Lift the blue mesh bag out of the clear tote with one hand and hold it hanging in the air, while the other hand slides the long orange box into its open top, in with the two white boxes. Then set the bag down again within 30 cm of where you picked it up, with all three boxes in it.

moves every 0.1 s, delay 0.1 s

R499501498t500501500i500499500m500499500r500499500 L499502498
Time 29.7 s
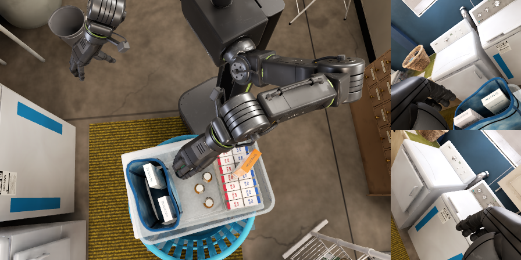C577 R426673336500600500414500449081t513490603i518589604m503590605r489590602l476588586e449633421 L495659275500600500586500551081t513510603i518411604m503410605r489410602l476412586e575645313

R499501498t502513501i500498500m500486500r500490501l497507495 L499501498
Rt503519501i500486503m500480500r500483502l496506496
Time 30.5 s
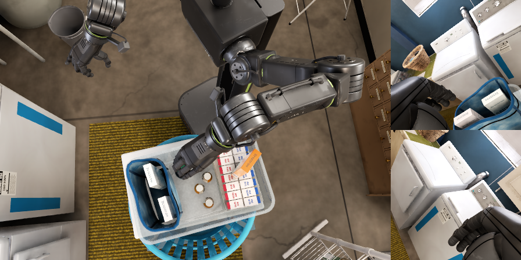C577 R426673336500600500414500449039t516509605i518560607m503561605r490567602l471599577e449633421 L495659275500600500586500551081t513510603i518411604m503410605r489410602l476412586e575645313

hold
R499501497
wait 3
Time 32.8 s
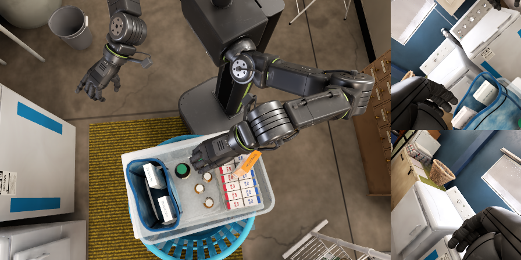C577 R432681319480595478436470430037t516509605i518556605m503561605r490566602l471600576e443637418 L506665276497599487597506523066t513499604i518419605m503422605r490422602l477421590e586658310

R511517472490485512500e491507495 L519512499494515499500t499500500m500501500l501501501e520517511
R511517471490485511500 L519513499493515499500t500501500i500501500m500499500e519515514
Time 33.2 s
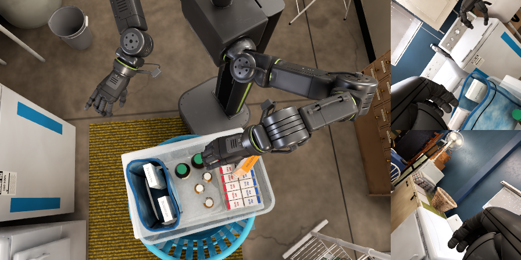C577 R436687310472588462455453424037t516509605i518556605m503561605r490566602l471600576e440641413 L513669276494598480600507504063t513498605i518422606m503423605r490422602l477422591e592664312

R511518471492482509500 L519512499494515500500t500501500e517517513
R510518470493481508500 L519512499494516500500e516516514
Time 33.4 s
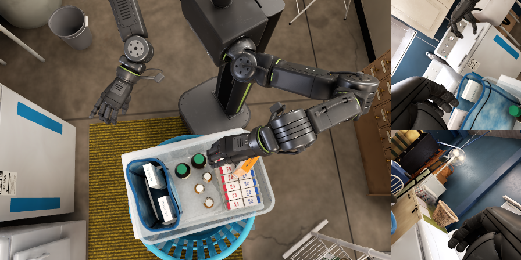C577 R439689305470584454466446423037t516509605i518556605m503561605r490566602l471600576e439643410 L516671276492597476600507495063t513498604i518423606m503423605r490422602l477421590e595667313

R509518470495481507500 L519512499494515500500e515516514
R509517470496480506500 L519512499494515500500e514516514
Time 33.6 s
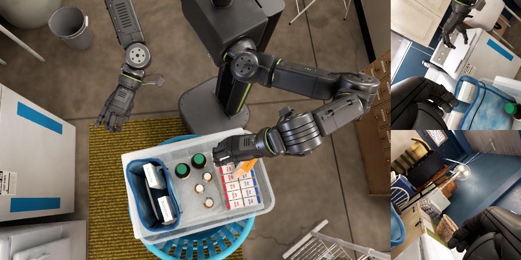C577 R441692300472581448478442422037t516509605i518556605m503561605r490566602l471600576e436647407 L520673276489596473599507484064t513499604i518423606m503423605r490422602l477422590e597670314

R508517471497480505500e479528491 L520512499494515500500e514517513
R508516471498479504500e478532491 L520512499494515500500e513511518
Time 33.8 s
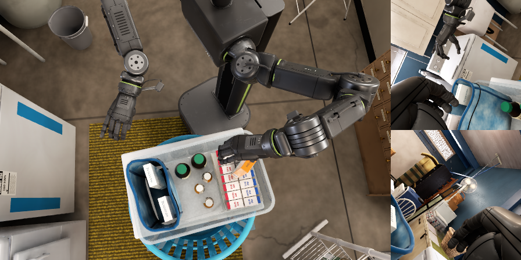C577 R442694296475579444487440421037t516509605i518556605m503561605r490566602l471600576e433652404 L522675277487595471597506478064t513499604i518423606m503423605r490422602l477422590e599673316

R507516471499479503500e480533490 L520511499494515499500e512503525
R506516471500479503500e484532489 L520512499493515499500e511495531
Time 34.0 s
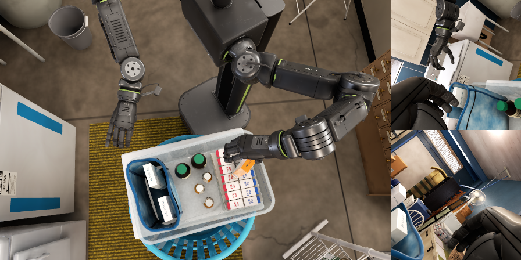C577 R445698290482578440501439421037t516509605i518556605m503561605r490566602l471600576e430657402 L527677277483593468594505466064t513499604i518423606m503423605r490422602l477422590e601675317

R506515471500479503500e490529487 L519511499494514500500e509489534
R506514472499480503500 L518511499494513500500e506486534
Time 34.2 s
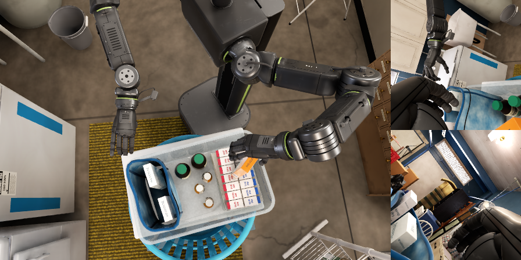C577 R446700285488577438513439422037t516509605i518556605m503561605r490566602l471600576e428663399 L530679277481592466590503457064t513499604i518423606m503423605r490422602l477422590e602674321

R505512476499484502500 L514509499496511500500e503486530
R503510481499488502500 L510507498497508500500e502488525
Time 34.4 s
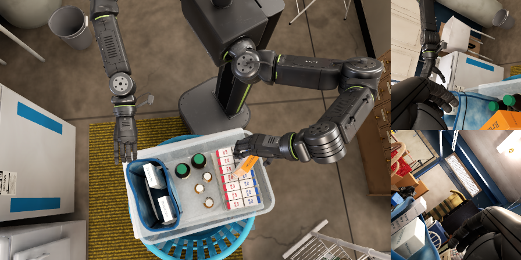C577 R448703281495577436523439424037t516509605i518556605m503561605r490566602l471600576e427668395 L533680277478591464587502450064t513499604i518423606m503423605r490422602l477422590e603672326

R502506487500493501500 L505504498498505500500e502493518
hold
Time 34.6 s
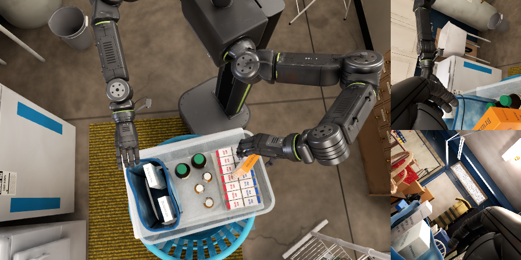C577 R449704278497577436528439426037t516509605i518556605m503561605r490566602l471600576e428670392 L535681277476590464585501447064t513499604i518423606m503423605r490422602l477422590e603669329

hold
hold
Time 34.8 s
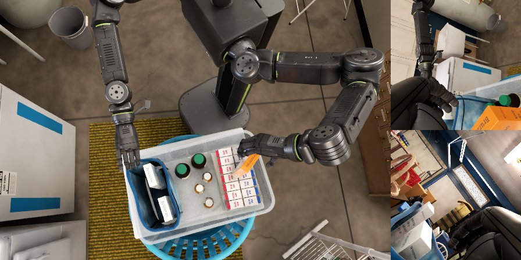C577 R449704277499577436530439427037t516509605i518556605m503561605r490566602l471600576e429671391 L535681277475590463583501445064t513499604i518423606m503423605r490422602l477422590e603668330

hold
R498502497
L499503496
R498503497 L499504495
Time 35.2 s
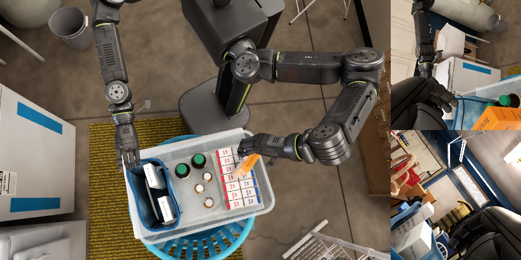C577 R449704277499577436530439427037t516509605i518556605m503561605r490566602l471600576e429671391 L535681277475590463584500445064t513499604i518423606m503423605r490422602l477422590e603668330

R498503497
L499502497500500499500
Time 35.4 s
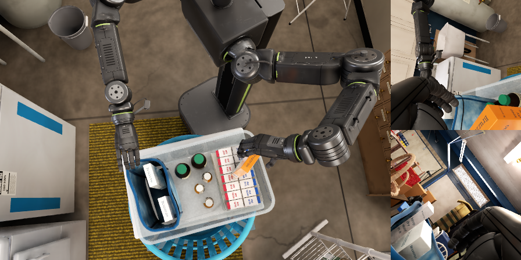C577 R449704277499577436530439427037t516509605i518556605m503561605r490566602l471600576e429671391 L535682277475590463584500445064t513499604i518423606m503423605r490422602l477422590e603668330

hold
hold
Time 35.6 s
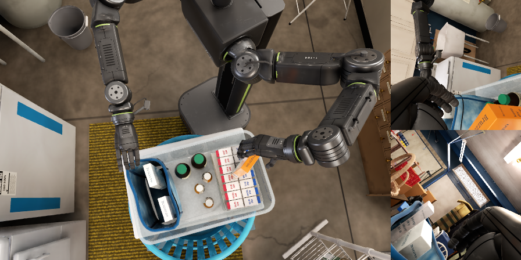C577 R449705277499577436530439427037t516509605i518556605m503561605r490566602l471600576e429671391 L535682277476590463584500445064t513499604i518423606m503423605r490422602l477422590e603668330

hold
R499510495 L499507498t500495500i500503500m500505500r500505500l500505501
R499519493502499500500 L499513498e508514506
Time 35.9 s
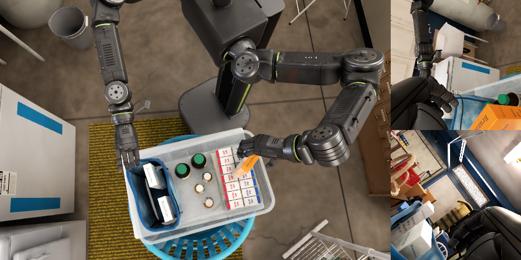C577 R449705277499577436530439427037t516509605i518556605m503561605r489566602l471600576e429671391 L535682277476590463584500445064t513499604i518423606m503423605r490422602l477422590e602668330

R499526493 L498519498t500495500i500503500m500505500r500505500l500505501e510522503
R499529493503500501500e492517500 L498522498t500495500i500503500m500505500r500505500l499502499e511527501
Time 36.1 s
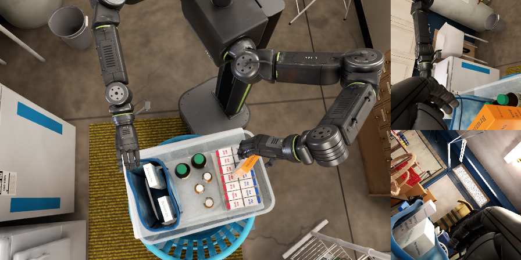C577 R449707277499577436530440426037t516509605i518556605m503561605r490566602l471600576e429673390 L535683277476590463584500445058t513496604i517425606m504426605r490425602l478427592e603669330

R499530495503500501500 L499523498t500495500i500503500m500505500r500505500l499500499e511528501
R499530496503500501500 L499522499t500496500i500503500m500505500r500505500
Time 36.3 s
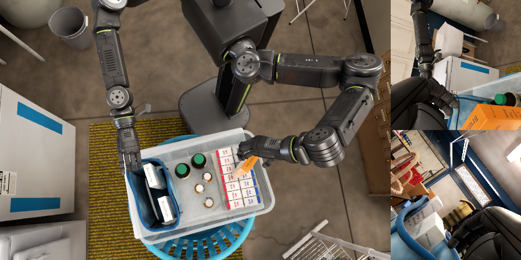C577 R449712276499578437531441426037t516509605i518556605m503561605r490566602l471600576e428676389 L535687277476590463584500445053t513493604i517426606m504429605r490428602l478430593e604674328

R499527497 L499520499t500496500i500503500m500505500r500505500l500502499
R499523497502500501500e490519505 L499517499t500496500i500504500m500505500r500505500l500504500
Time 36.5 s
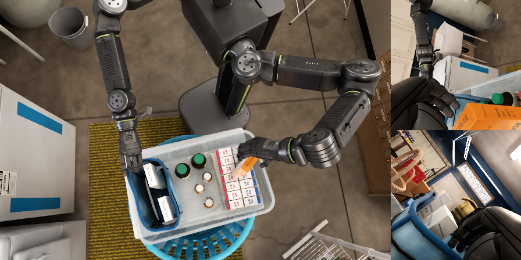C577 R449717276498579439531442425037t516509605i518556605m503561605r490566602l471600576e428679388 L535691277476590463584500445048t513490604i517428606m504432605r490431602l477430592e606678327

R499516497e492513505 L499511498t500496500i500504500m500505500r500505500l500504500
Lt500496500i500504500m500505500r500505500l500505500
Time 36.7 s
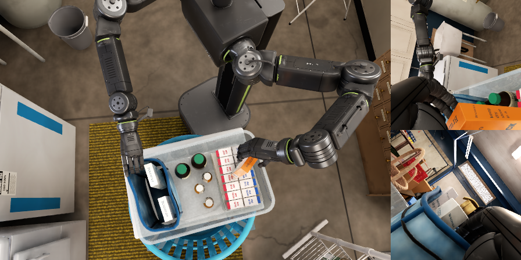C577 R449721276498579439532443424037t516509605i518556605m503561605r490566602l471600576e427683388 L535694277476590463584500445043t513488604i517430606m504435605r490435602l477432592e606679328

Lt500496500i500505500m500505500r500505500l500505500
Lt500496500i500505500m500505500r500505500l500505500
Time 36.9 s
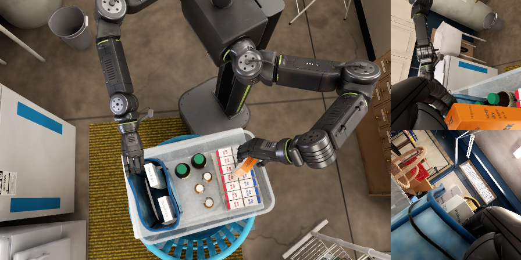C577 R449723276498580440532444424037t516509605i518556605m503561605r490566602l471600576e426684388 L535695277476590463584500445037t513486605i517433606m504439605r490438602l477435592e606680328

Lt500496500i500506500m500505500r500505500l500505500
Lt500496500i500506500m500505500r500505500l500505500
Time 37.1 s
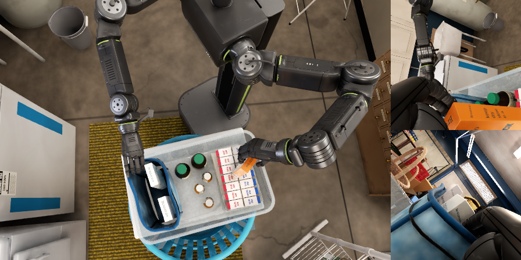C577 R449723276498580440532444424037t516509605i518556605m503561605r490566602l471600576e426684388 L535695277476590463584500445032t513483605i517436606m504442605r490441602l477438592e606680328

Lt500496500i500506500m500505500r500505500l500505500
Lt500495500i500507500m500505500r500505500l500505500
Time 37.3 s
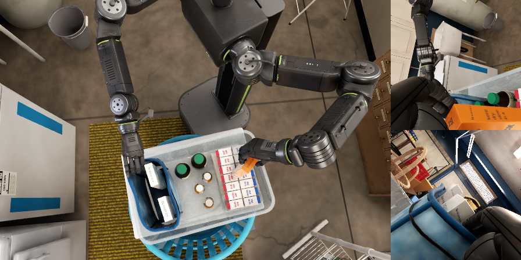C577 R449723276498580440532444424037t516509605i518556605m503561605r490566602l471600576e426684388 L535695277476590463584500445028t513482605i517439606m504444605r490443602l477441592e606680328

R500502497 L500502498t499500500i500507500m500500499r500505500l500505500
Li500507499r500501500l500505500
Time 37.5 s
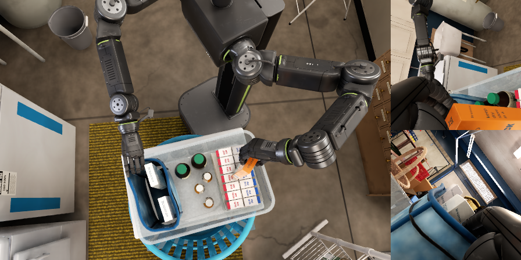C577 R449723276498580440532444424037t516509605i518556605m503561605r490566602l471600576e426684388 L535695277476590463584500445023t513480605i517444606m504446606r490447602l477445592e606680328

Ll500505500
Lt501489498m500503500r500502499l500504500
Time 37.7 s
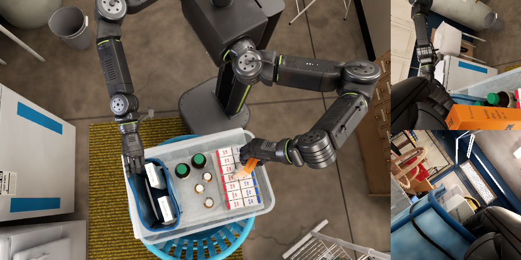C577 R449723276498580440532444424037t516509605i518556605m503561605r490566602l471600576e426684388 L535695277476590463584500445022t513482605i517448606m504446605r490448603l477448592e606680328

Lt502481495i500505498m500505499
Lt502477494i500508497m500506499r500503499
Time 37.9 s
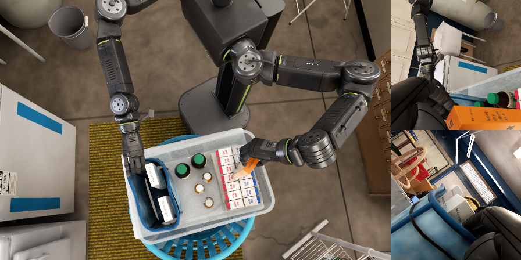C577 R449723276498580440532444424037t516509605i518556605m503561605r490566602l471600576e426684388 L535695277476590463584500445023t512482605i517449605m504446605r490448603l477450592e606680328

Rt501512500i501496500m500496501r499496501 Lt502480494i500510496
Rt500511500m500493497r498492499 Lm500506498
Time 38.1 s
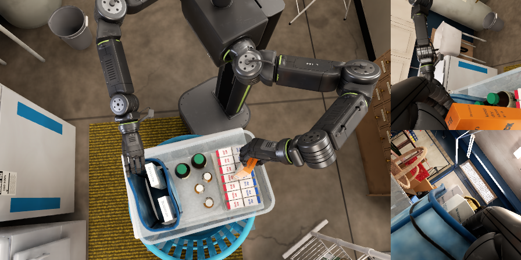C577 R449723276498580440532444424037t516509605i518556605m503561605r490566602l471600576e426684388 L535695277476590463584500445019t513479604i518447606m503447605r489448602l477452592e606680328

Rt500513500i500496500m500493498r499492499 Lr501504499
Rt500513499i500495499m500493497r500493498 Lt501482495i499511497
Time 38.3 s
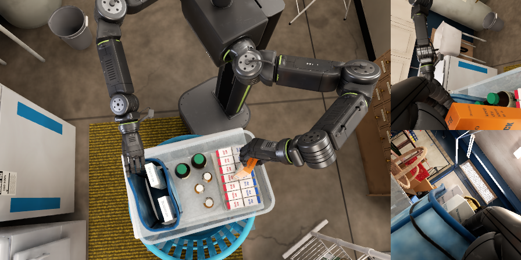C577 R449723276498580440532444424029t517515605i518554605m503559606r489564602l471600576e426684388 L535695277476590463584500445019t513478604i518447605m503447605r489448602l477452592e606680328

Rt500515498i499495499m500493497r501493498
Rt499515497i500495499m500493497
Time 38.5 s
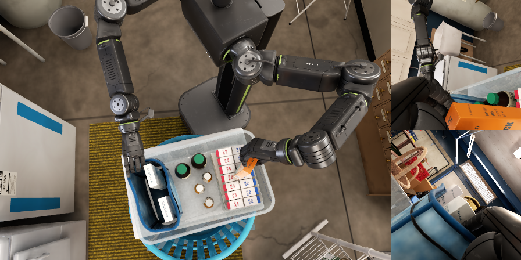C577 R449723276498580440532444424019t516521605i518551605m503553603r488559601l471600576e426684388 L535695277476590463584500445019t514478604i518447605m503447605r490448602l477452592e606680328

Rt498515497i499495499m500493497
Rm500493496
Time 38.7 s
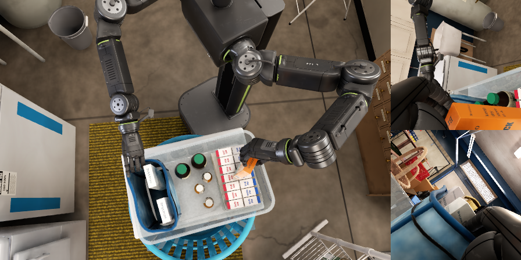C577 R449723276497580440532444424016t516522606i518550605m503551602r488557601l471600576e427684388 L535695277476590463584500445019t514478605i517447606m503448605r490448602l477452592e606680328

Ri500495499m501494497
hold
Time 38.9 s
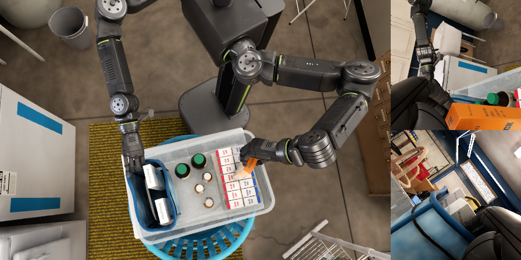C577 R449723276497580440532444423015t516521606i518548604m503550602r488557601l471600576e427684387 L535695277476590463584500445019t514479605i517447606m503448605r490448602l477452592e606680328

Rr500496499
hold
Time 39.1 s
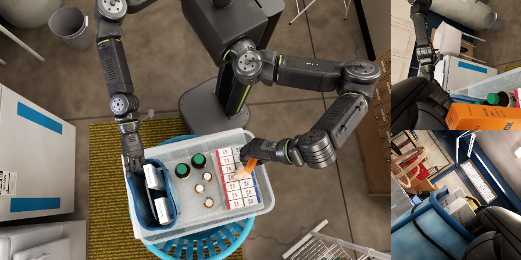C577 R449723276497580441532444423015t516521606i518548604m503550602r488557601l471600576e427683387 L535695277476590463584500445019t514479605i517447606m503448605r490448602l477452592e606680328

hold
R499492497499500499500 L499492498501500501500
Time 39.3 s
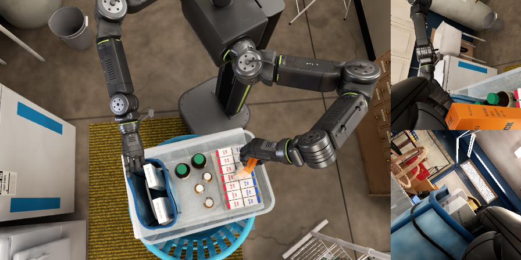C577 R449723276497580441532444423015t516521606i518547604m504550602r488556601l471600576e427683387 L535695277476590463584500445019t514479605i517447606m503448605r490448602l477452592e606680328

R498480498498500499500 L498481498501499502500
R498465499497500499500e493485514 L496465500501497503500t499482494m501506497r500503499
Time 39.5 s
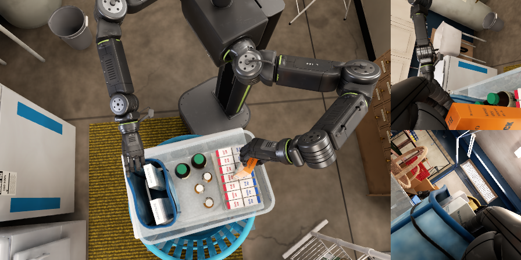C577 R449723276498580441532444423014t516521606i518547604m504550602r488556601l471600576e427683388 L535695277476590463584500445019t514479605i517447606m503448605r490448602l477452592e606680328

R498455501495500498500 L492454503500495505500
R498449501495500498500 L486447507501492508500e498494499
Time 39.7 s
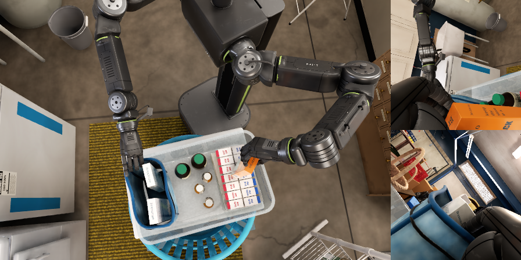C577 R449718276498580440532443424014t515521606i518546604m504549602r488556601l471600576e427679389 L534691277475590464584501446018t514479605i517447606m503448605r490449602l477452592e606678327

R497447501495500498500 L481445510501489511500e498502493
R497447499495500498500 L479445511502487514500e499506491
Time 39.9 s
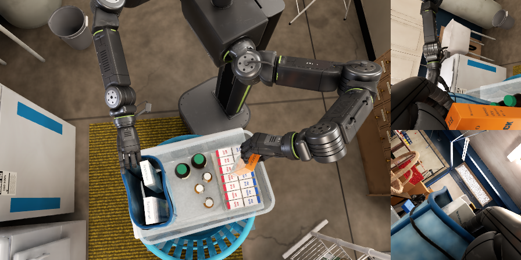C577 R449707277499578437531440426014t515521606i518546604m504549602r488556601l471600576e427675391 L532679278473589463586505450018t514479604i517448606m504448605r490449602l477452592e604676326

R497447499496500498500 L478446512502486515500e498502493
R496448502496500499500 L477447512502485516500e497497495
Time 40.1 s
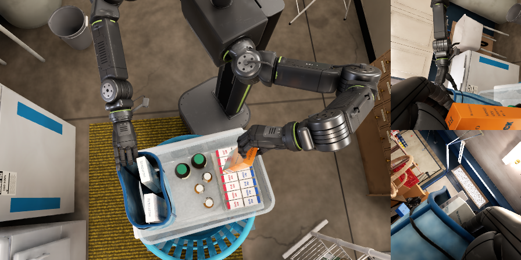C577 R449698278499576435530438428014t515521606i518546604m504549602r488556601l471600576e430667392 L528669281470587461589512457018t514479604i517448606m504448605r490449602l477452592e604676323

R492451506496501502500 L476447514501485516500e496493496
R484461514496503507500 L475447515501485516500e495489499
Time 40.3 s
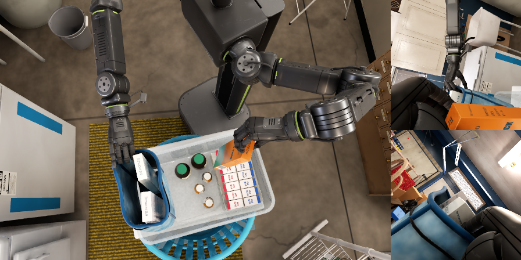C577 R449691278500575433530437429014t515521606i518546604m504549602r488556601l471600576e436658394 L526662282467585460591518463018t514479604i517448606m504448605r490449602l477452592e602675321

R475472522497504513500 L474447515501485516500e493485499
R469482527497505517500 L474447514502485516500e491483498
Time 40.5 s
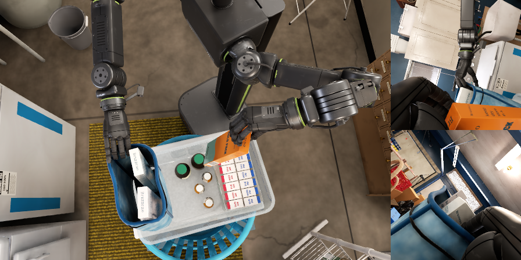C577 R447681281496573431531435430014t515521606i518546604m504549602r488556601l471600576e438653397 L521650286462582456592529474018t514479604i517448606m504448605r490449602l477452592e601672320

R467486529498506519500i500497499 L474447514502485517500e489480498
R467489529498506520500 L475447514501485517500e487477500
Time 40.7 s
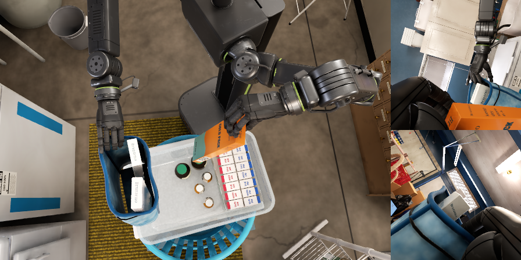C577 R442677286487571430535438430014t515521606i518546604m504549602r488556601l471600576e435651403 L516640288459578453591537483018t514479604i517448606m504448605r490449602l477452592e599669319

R468490528499506519500i500497499 L474448513501486517500e485474503
R474492523499505516500 L471450511501487516500e482470504
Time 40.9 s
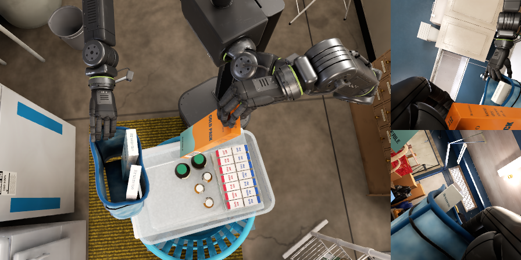C577 R435675292476567430540441430013t515521606i518545604m504549602r488556601l471600576e431651409 L511630291457575450589546492018t514479604i517448606m504448605r490449602l477452592e596664318

R480494517499504512500e492495529 L465453508501488515500e478468504
R488497508e495496520 L459461503500490513500e474469501
